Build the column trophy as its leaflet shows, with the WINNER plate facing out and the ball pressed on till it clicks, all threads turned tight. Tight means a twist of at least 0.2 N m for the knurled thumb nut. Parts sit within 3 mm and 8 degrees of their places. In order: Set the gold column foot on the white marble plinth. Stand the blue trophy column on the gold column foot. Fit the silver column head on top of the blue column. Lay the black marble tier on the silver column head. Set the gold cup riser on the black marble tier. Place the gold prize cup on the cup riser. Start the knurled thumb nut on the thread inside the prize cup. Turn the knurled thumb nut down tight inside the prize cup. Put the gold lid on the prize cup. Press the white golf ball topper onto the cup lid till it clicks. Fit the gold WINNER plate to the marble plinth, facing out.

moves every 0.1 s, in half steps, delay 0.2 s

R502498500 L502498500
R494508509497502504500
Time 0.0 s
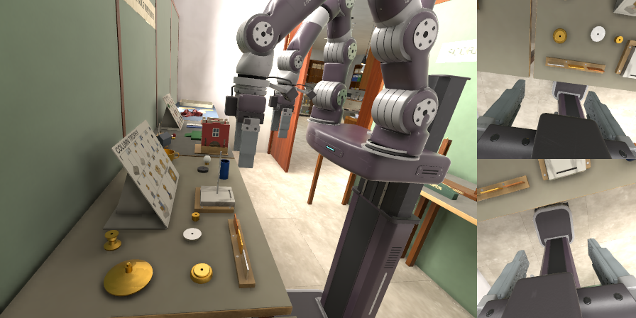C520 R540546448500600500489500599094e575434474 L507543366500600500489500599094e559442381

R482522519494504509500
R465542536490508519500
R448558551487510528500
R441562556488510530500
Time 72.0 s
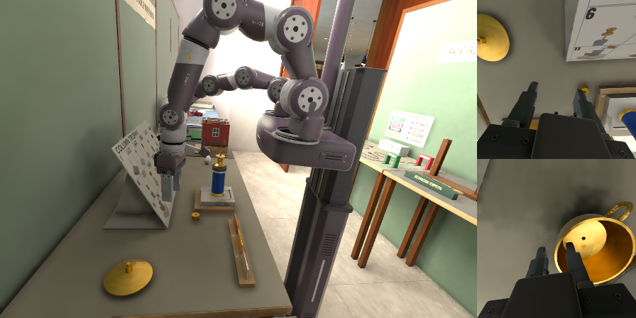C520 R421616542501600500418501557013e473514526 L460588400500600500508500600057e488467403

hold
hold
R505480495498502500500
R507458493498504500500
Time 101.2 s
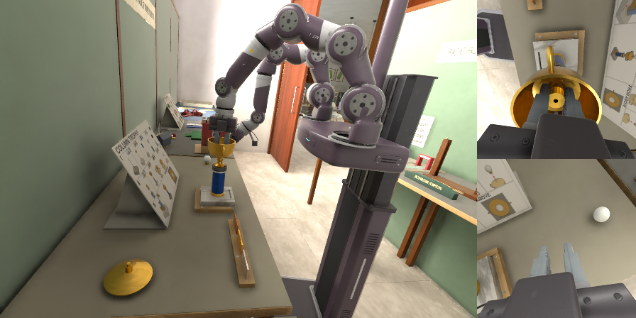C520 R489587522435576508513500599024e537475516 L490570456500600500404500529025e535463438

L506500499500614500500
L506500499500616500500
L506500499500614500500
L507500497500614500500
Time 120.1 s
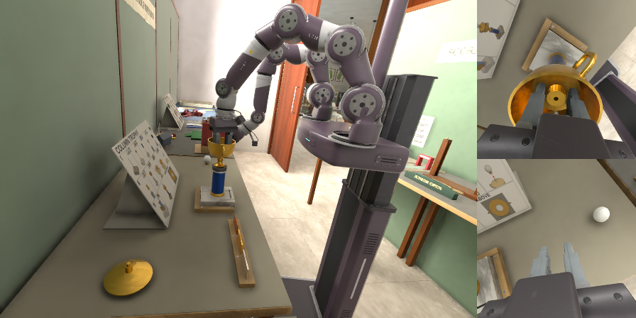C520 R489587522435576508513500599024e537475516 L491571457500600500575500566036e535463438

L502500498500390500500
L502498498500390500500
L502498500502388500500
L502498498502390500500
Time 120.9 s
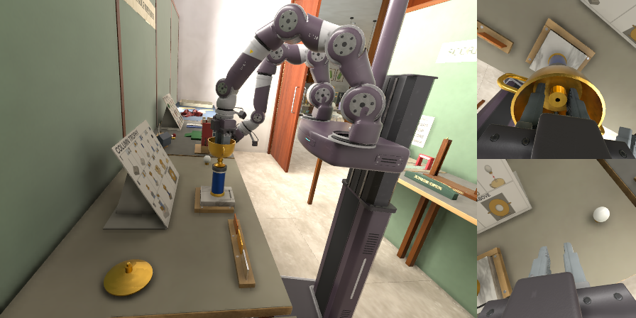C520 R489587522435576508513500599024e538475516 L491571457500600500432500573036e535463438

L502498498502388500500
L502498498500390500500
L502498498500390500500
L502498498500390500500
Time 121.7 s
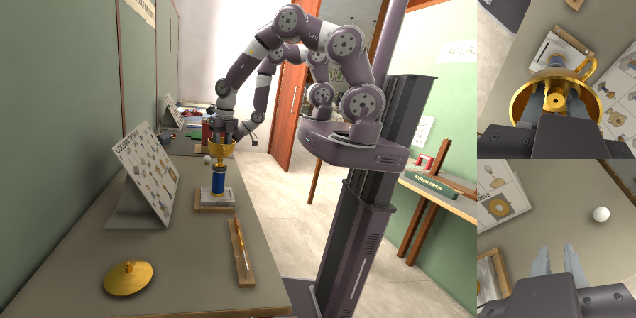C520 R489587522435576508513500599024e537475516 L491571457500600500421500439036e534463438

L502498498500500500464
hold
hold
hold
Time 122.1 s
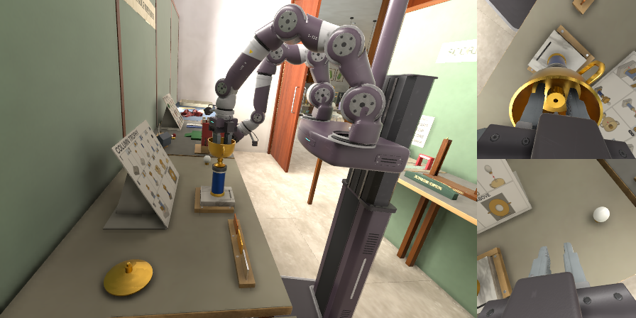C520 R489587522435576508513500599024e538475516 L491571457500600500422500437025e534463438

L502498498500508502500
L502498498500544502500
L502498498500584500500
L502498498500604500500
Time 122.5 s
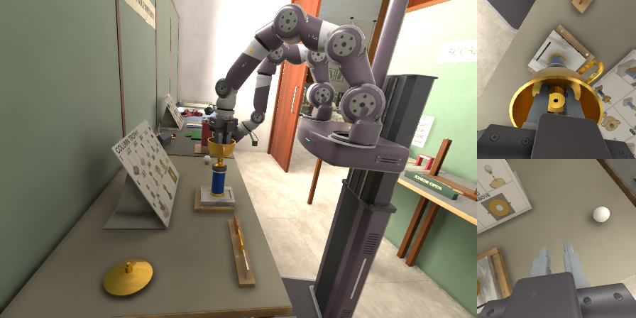C520 R489587522435576508513500599024e537475516 L491571457500600500411500455025e535463438

L502498498500608500500
L502498498500608500500
L504498499500608500500
L504498499500608500500
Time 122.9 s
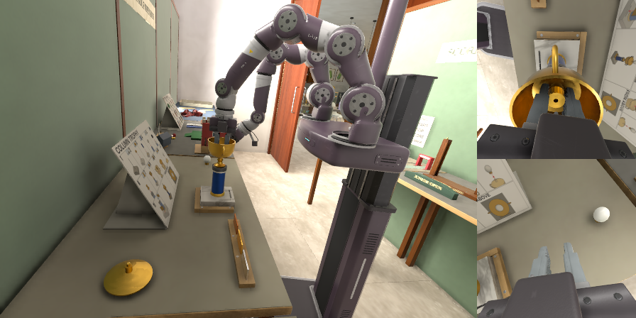C520 R489587522435576508513500599024e538475516 L490571457500600500402500521025e534463438

L504498499500610500500
L504498499500610500500
L507498497500608500500
L507498497500608500500
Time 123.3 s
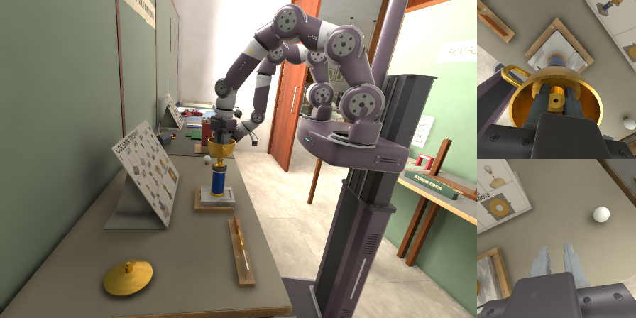C520 R489587522435576508513500599024e538474516 L490571457500600500454500589025e534463438

L507498497500608500500
L507498497500608500500
L507498495500610500500
L505498495500610500500
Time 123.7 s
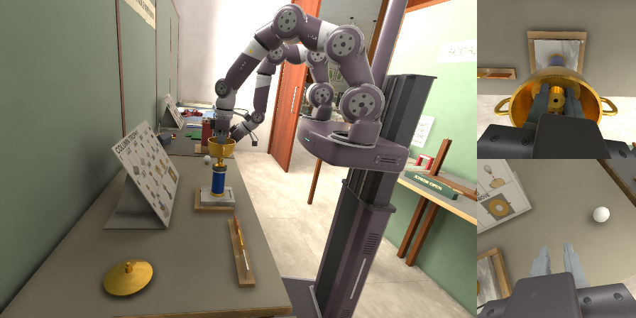C520 R489587522435576508513500599024e538474516 L490571457500600500530500595025e535463438

L505498495500610500500
L503498496500610500500
L500498498500610500500
L500498498500610500500
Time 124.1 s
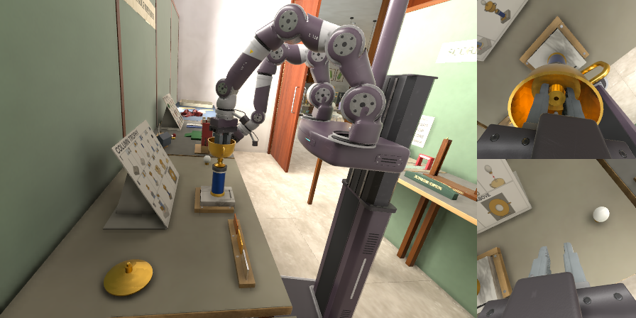C520 R489587522435575508513500599024e538475516 L491571457500600500584500555025e534463438

L502498498500604500500
L502498498500568500500
hold
hold
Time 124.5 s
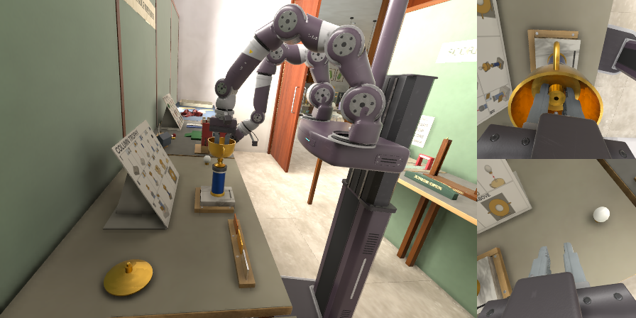C520 R489587522435576508513500599024e538475516 L490571456500600500600500490025e534463438

hold
L504498501500548500500
L504498501500594500500
L504498499500614500500
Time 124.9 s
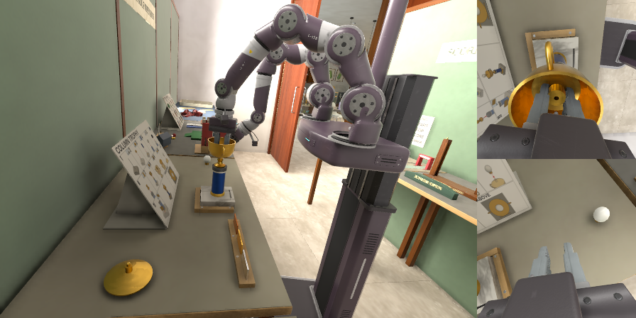C520 R489587522435576508513500599024e538475516 L490571456500600500598500478026e534463438

L504500499500606500500
L505500497500568500500
L505500497500528500500
hold
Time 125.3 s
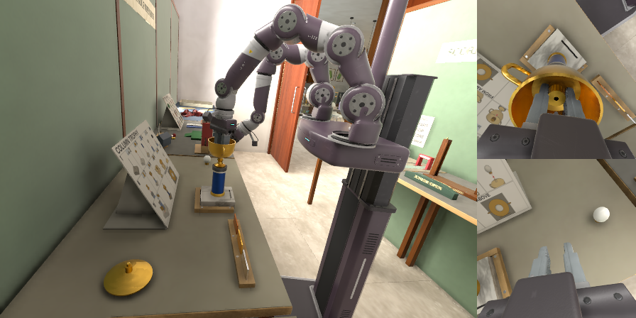C520 R489587522435576508513500599024e538475516 L490571457500600500562500421026e534463438

hold
L505498497500546500500
L505500497500592500500
L505500497500612500500
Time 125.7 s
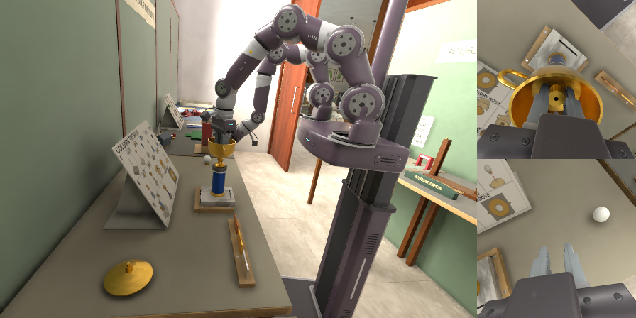C520 R489587522435576508513500599024e538475516 L490571457500600500550500413025e534463438

L505500495500606500500
L505498495500568500500
L503498494500528500500
hold
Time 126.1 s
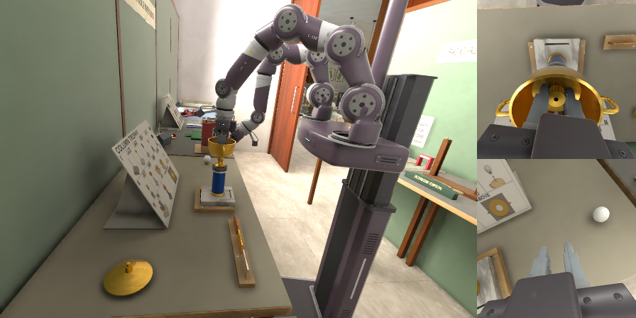C520 R489587522435576508513500599024e538475516 L491571457500600500483500401025e535463438

hold
L503498494500502500511
hold
L501498496500500500500
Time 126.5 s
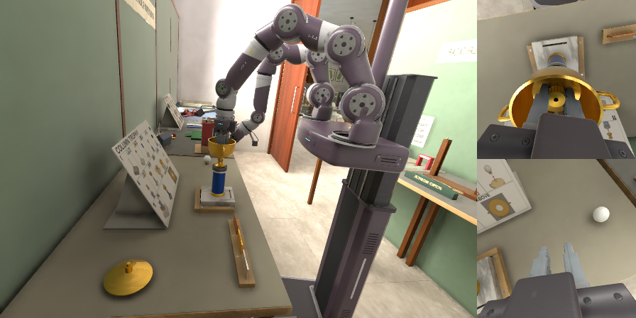C520 R489587522435576508513500599024e538475516 L491571457500600500482500402036e535463438

hold
L502498500500492500500
L502498500500454500500
L502498500500412500500
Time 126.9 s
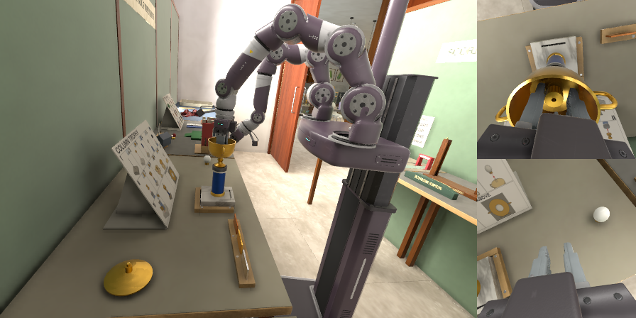C520 R489587522435576508513500599024e537475516 L491571457500600500487500401036e534463438

L502498498500390500500
L502498498500386500500
L502498498500384500500
L502498498500384500500
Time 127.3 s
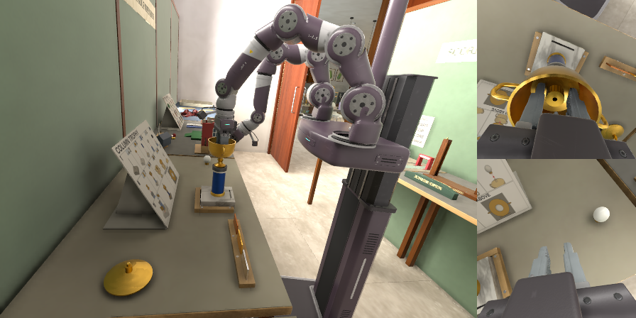C520 R489587522435576508513500599024e537475516 L491571457500600500560500420036e534463438

L502500498500386500500
L502500498500394500500
L502498498500430500500
hold
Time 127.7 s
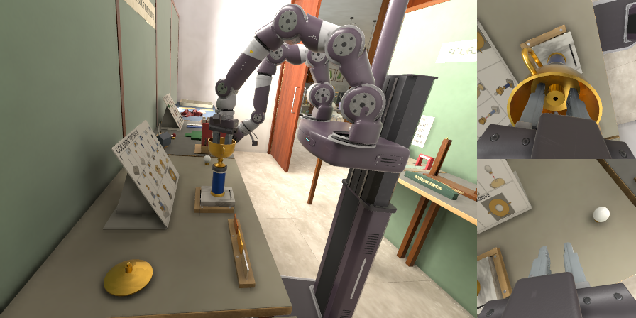C520 R489587522435576508513500599024e537475516 L491571457500600500598500479036e534463438

L502498500500496500500
L502498500500500500464
hold
L502498498
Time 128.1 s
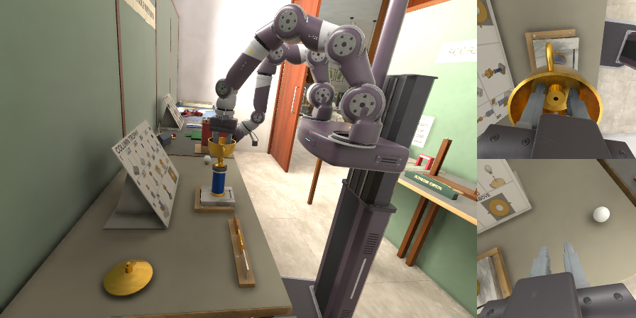C520 R489587522435576508513500599024e537475516 L491571457500600500600500491025e534463438

hold
L502498498500508500500
L502498498500546500500
L502498498500590500500
L502498498500610500500
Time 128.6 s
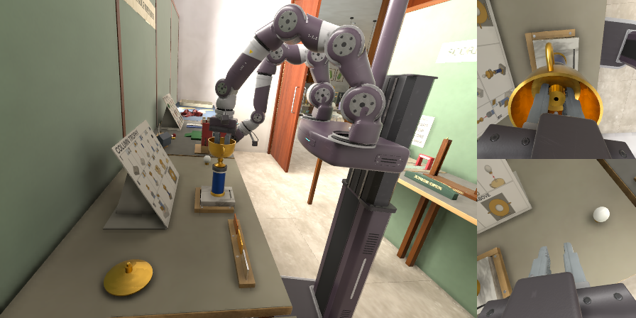C520 R489587522435576508513500599024e538475516 L490571457500600500598500479026e534463438

L504498499500608500500
L504500499500570500500
hold
hold
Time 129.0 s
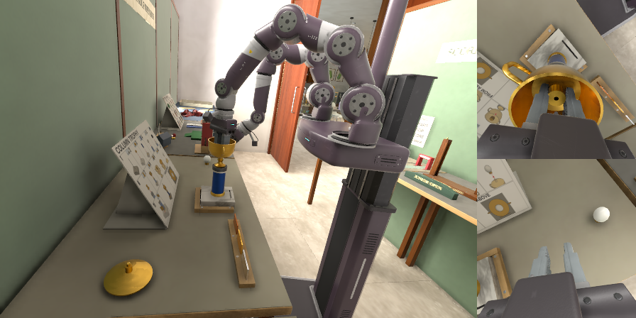C520 R489587522435576508513500599024e538475516 L490571457500600500562500421026e534463438

hold
L505500497500546500500
L505500497500592500500
L505500497500614500500
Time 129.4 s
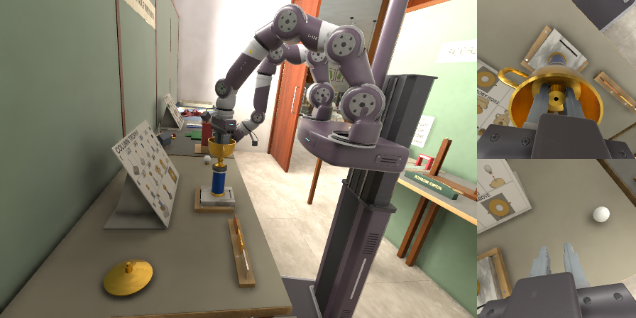C520 R489587522435576508513500599024e537475516 L490571457500600500552500415026e534463438

L505498495500608500500
L505498495500570500500
L503498494500528500500
hold
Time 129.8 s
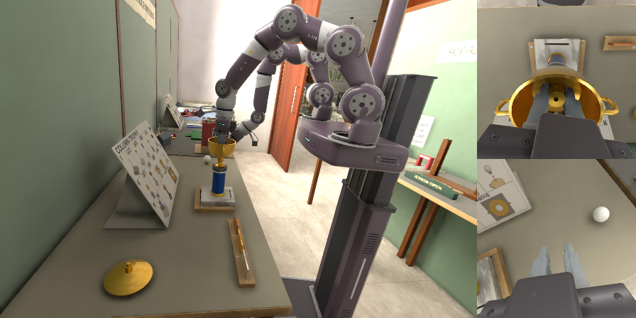C520 R489587522435576508513500599024e538475516 L491571457500600500487500401025e534463438

hold
L503498496500500500515
hold
L501498496
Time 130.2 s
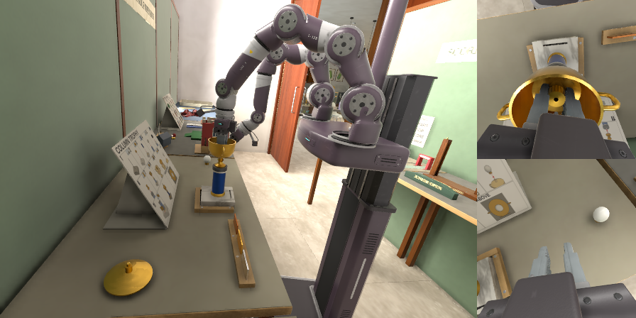C520 R489587522435576508513500599024e538475516 L491571457500600500484500401040e534463438

hold
hold
hold
L502476500
L502452498
